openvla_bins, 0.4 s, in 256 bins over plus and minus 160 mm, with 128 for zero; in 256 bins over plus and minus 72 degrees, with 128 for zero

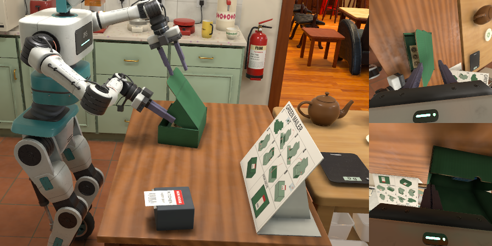R -50 -17 1732, 83 55 9, 16 -40 90, 2. L -26 -217 1758, 38 86 35, 92 -30 -26, 52. Base. Camera 1614, 5 -91 -41

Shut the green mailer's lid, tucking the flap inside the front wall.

128 128 128 128 128 128 0 116 144 137 129 126 134 102 128 128 128
